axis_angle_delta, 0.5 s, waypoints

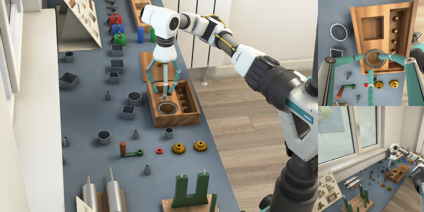R 326 -458 105, 7 11 -99, -50 86 6, 47, tips 0 -30 200, 26 15 199, -26 15 199. Base. Camera 1200 736 1287, -44 -62 -64, -83 56 3

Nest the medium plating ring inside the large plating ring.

position: 5.7 -11.3 -3.8; rotation: -0.23 0.06 0.97 31.0; gripper: 6.7; thumb: 0.0 -0.9 0.0; index: 0.8 0.5 0.0; middle: -0.8 0.5 0.0
base: 0.0 0.0 0.0
